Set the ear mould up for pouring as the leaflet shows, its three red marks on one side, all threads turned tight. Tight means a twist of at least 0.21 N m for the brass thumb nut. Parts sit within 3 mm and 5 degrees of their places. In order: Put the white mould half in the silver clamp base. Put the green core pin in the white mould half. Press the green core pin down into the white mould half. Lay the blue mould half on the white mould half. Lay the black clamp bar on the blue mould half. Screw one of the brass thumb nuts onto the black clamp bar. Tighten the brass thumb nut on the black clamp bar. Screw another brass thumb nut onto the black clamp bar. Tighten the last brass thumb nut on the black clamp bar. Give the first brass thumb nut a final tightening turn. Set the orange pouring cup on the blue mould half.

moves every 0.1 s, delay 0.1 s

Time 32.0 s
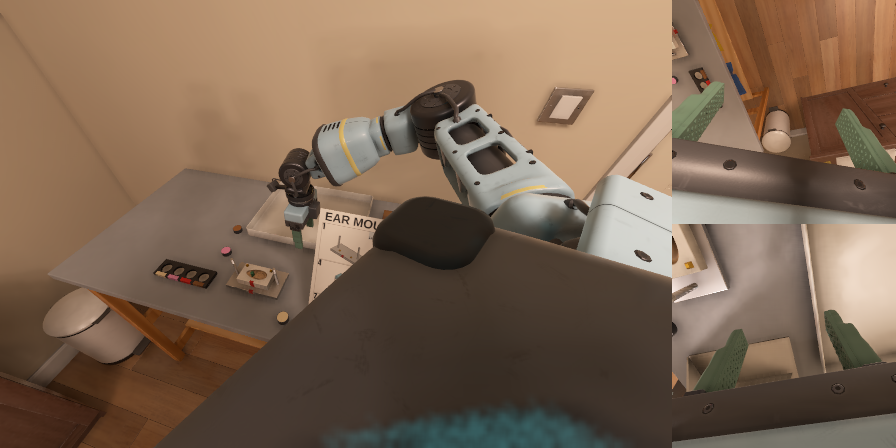C544 R478631374499600500527500596076e548542355 L392540267500600501433501426110e384520199 E453544

R561503515e552508491
R561502512500501499500
R562502509
R562502507
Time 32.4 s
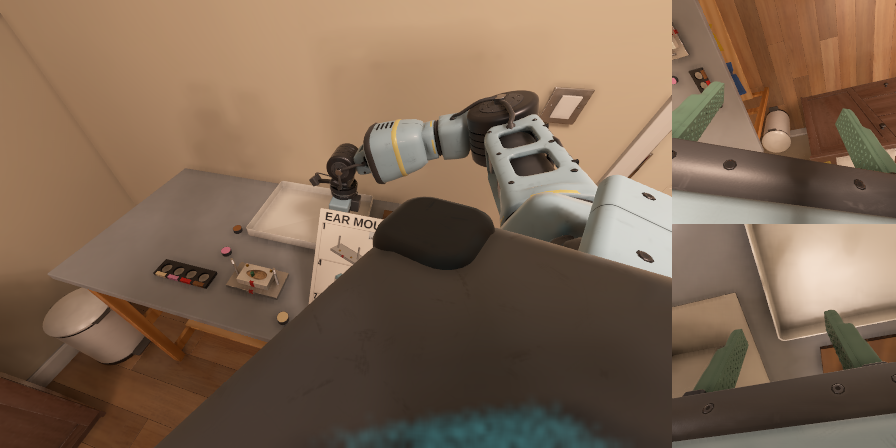C544 R508632382500600500528500596076e571545352 L392539267500600501433501426110e384519199 E453544

R563502506
R563502506
R562502506
R562503506500501500500
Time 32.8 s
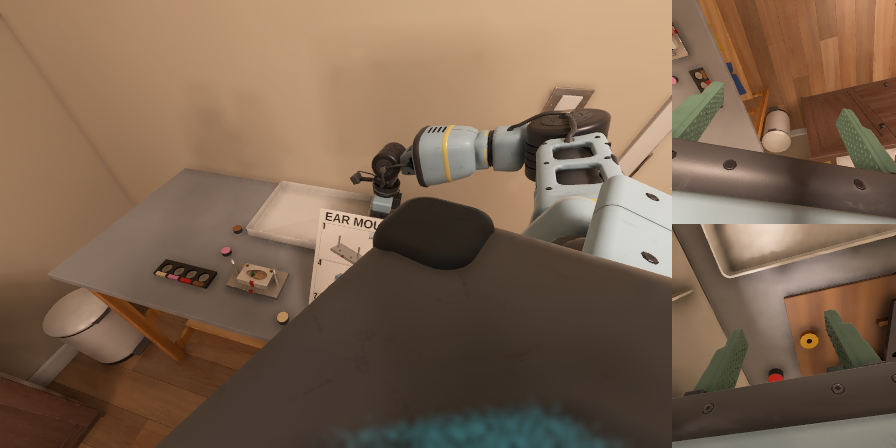C544 R536633385500600500528500596076e592548342 L392539267500600501433501426110e384519199 E453544

R562503506
R563504506
R561506506e522505478
R557509506500501499500e516506482
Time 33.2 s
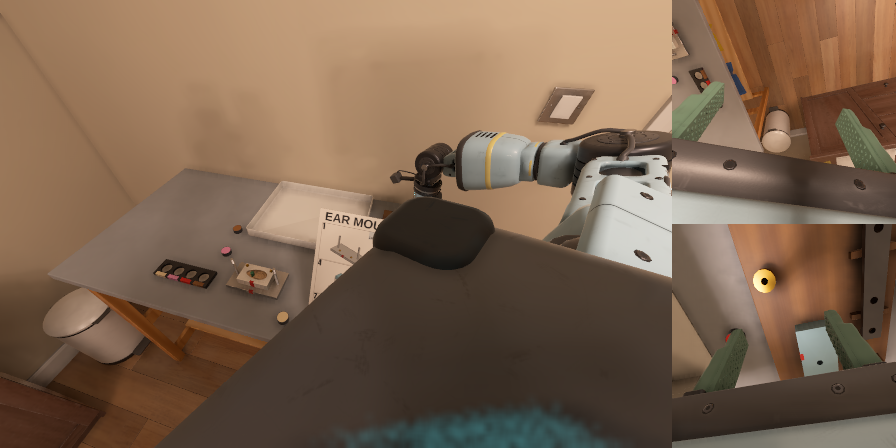C544 R563634388499600500529500596076e606550330 L392539267500600501433501426110e384519199 E453544

R542512504
R527515502
R512510502
R503503501
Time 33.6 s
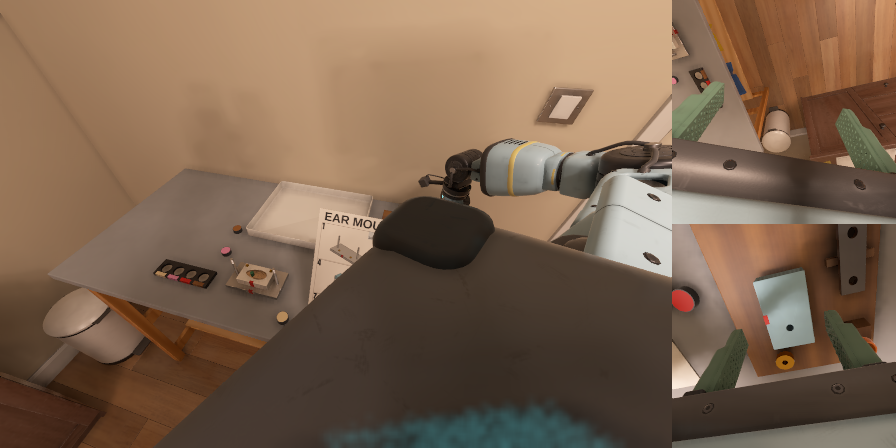C544 R582639389500600500529501596076e610552325 L392540268500600501433501426110e384520199 E453544

hold
hold
R499508500
R499517500
